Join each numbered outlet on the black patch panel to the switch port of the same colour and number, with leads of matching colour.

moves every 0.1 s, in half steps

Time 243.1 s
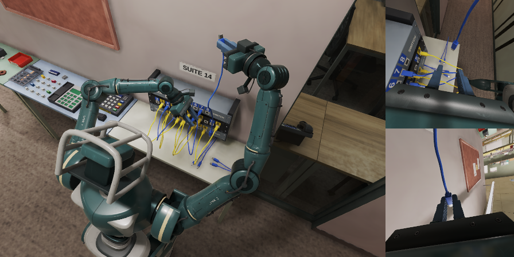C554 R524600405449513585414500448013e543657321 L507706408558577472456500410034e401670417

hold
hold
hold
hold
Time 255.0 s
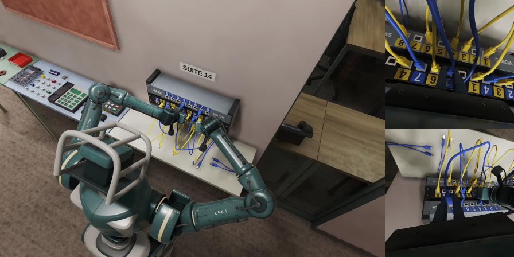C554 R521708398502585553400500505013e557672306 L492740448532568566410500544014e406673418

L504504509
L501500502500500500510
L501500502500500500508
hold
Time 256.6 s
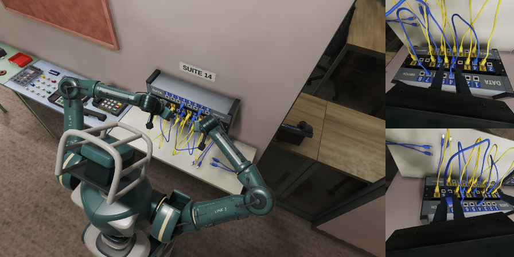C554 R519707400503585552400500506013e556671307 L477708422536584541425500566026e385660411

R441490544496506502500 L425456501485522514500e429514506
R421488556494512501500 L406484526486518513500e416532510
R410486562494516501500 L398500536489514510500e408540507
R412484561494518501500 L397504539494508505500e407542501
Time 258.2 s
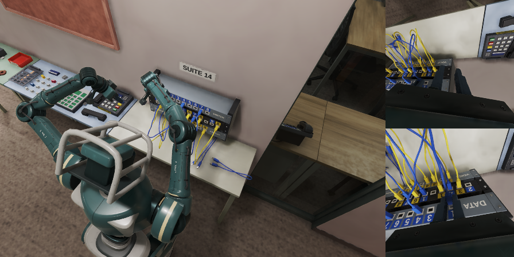C554 R467718452517593532411501545013e494670368 L414708442533590528434500575026e332689403

R507526514
L500500500
hold
hold
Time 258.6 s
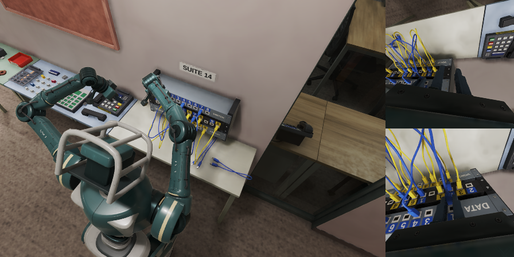C554 R468720453517593533411501545013e494672369 L414708442533590528434500575026e332689403

hold
hold
hold
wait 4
R504500505499500503500
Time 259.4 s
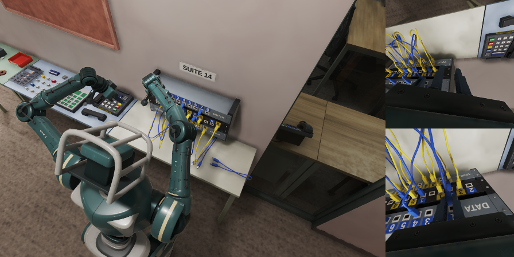C554 R468720453517593533411501545013e494672369 L414708442533590528434500575026e332689403

R509500509
R508500512
R505500511
R505500511
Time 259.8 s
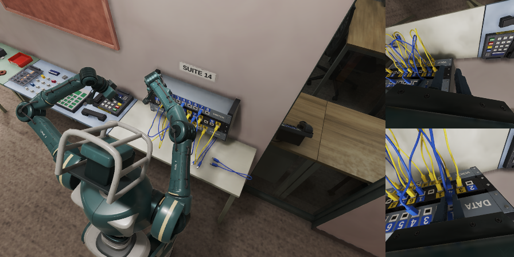C554 R469720455516593532411500545013e494674371 L414708442533590528434500575026e332689403

R505500511
R505500511
R505500511
R504502509
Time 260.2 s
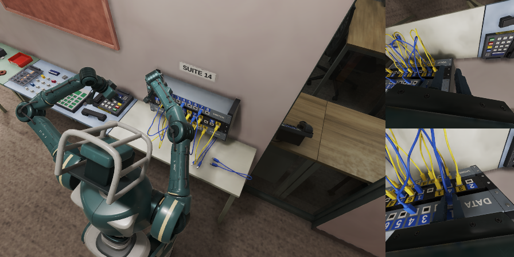C554 R470720457516593532411500545013e492676372 L414708442533590528434500575026e332689403

hold
hold
R507502510
R511504517
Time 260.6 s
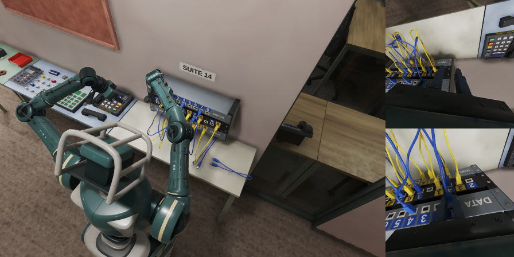C554 R470720457516594531411500545013e492676372 L414708442533590528434500575026e332689403

R513506523
R515508526
R512508521
hold
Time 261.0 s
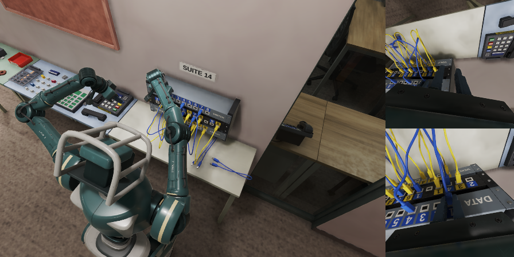C554 R471720458516594531411500545013e490679373 L414707442533590529434500575026e332689403

hold
R507504510
R503502501504500498510
R502500499502500499508
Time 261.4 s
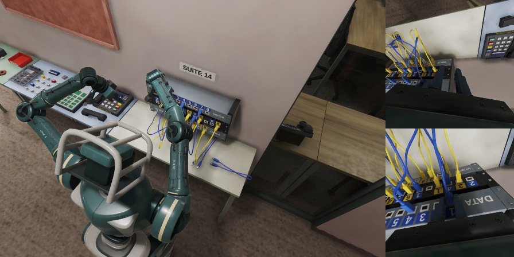C554 R471721459516594531411501545023e491678373 L414708443532590528434500575026e332689403

hold
hold
R501498502
R503486505
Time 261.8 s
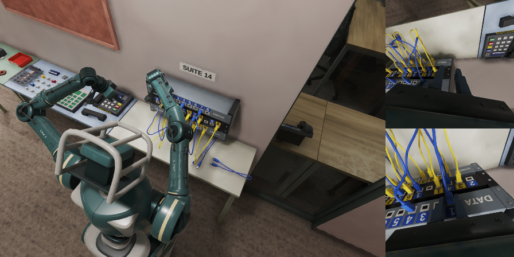C554 R471720459516593532411500545021e491677373 L414708443533590528434500575026e332689403

R501466502
R495436485502498499500
R491414462502496499500e506446471
R494420438502488499500e541424451
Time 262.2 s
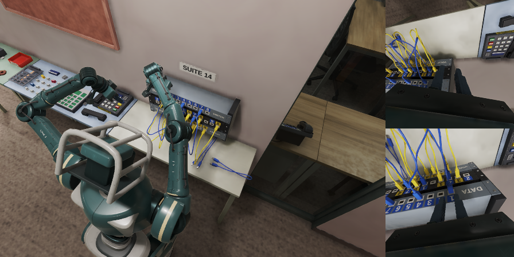C554 R470705453516593533410500543021e490672370 L414708442533590528434500575026e332689403

R500434422504480500504e570418437
R505448411504476500500e586424425
R509460400505472497500e589438421
R514474395506468499500e593454417
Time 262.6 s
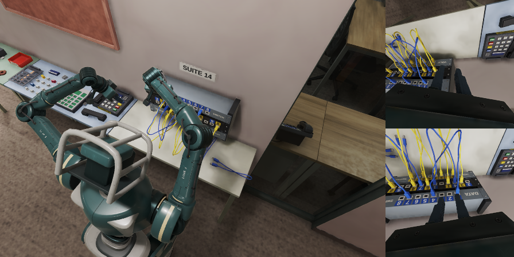C554 R471695434510591540403500525025e507656354 L414708442533590528434500575026e332689403

R521486396506464499500e597472415
R532502402506464499500e601490420
R541518407506462499500e605510422
R547532417507462501500e605528427
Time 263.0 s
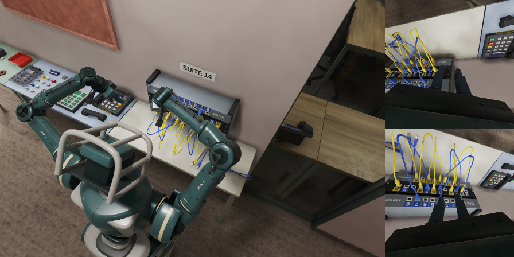C554 R479696413499588547400500497025e528653336 L414708442533590528434500575026e332689403

R551542426505462502500e602544430
R553550436505462502500e595558434
R554554442507462501500e588570435
R555558449508462503500e580578436
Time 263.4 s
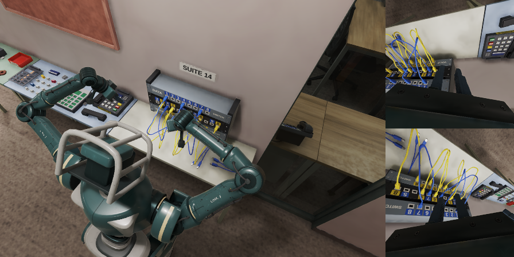C554 R490707399484585550405500469025e549665322 L414708442533590528434500575026e332689403

R556560455506462504500e570584435
R557564461506462504500e560588435
R557568466506462504500e548590434
R558570472506464504500e536586438
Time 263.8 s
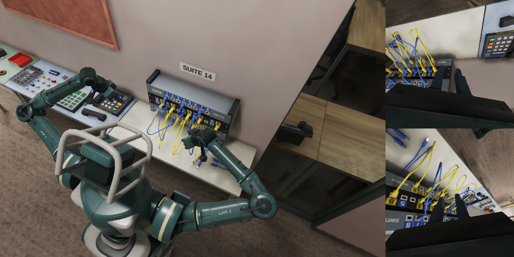C554 R502721391467582547417499444025e562683307 L414708442533590528434500575026e332689403

R560574477507464505500e524580444
R561578484507462505500
R562584490506462504500
R561586497504464505500
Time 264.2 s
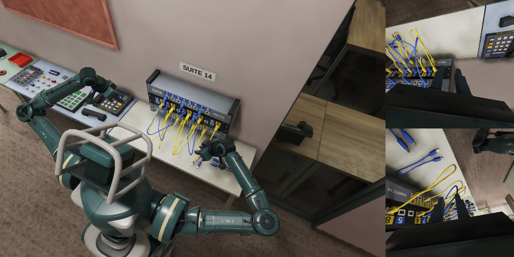C554 R515739388452578540436499423025e567699297 L414708442533590528434500575026e332689403

R560588504504466505500
R559590511504468505500
R558590519504470505500e503520538
R555590522504474503500
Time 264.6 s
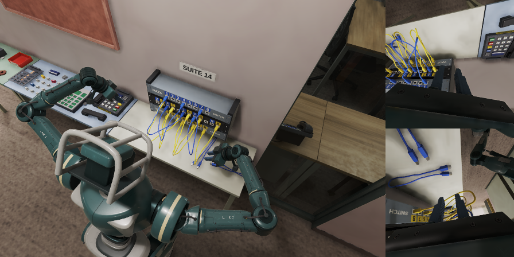C554 R528758391440574529455499411025e568706300 L414708442533590528434500575026e332689403

R553592523504478503500
R553594521
R550592520502496499500
R536576514e497522530
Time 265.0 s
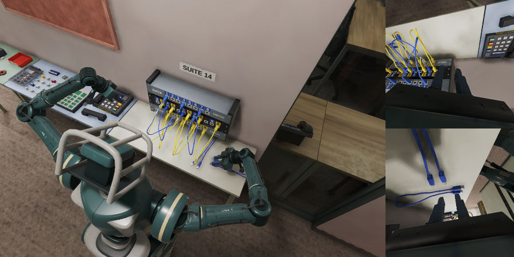C554 R538777395437573525462499407025e567713310 L414708442533590528434500575026e332689403

R520556508
R509530505
R503512501
hold
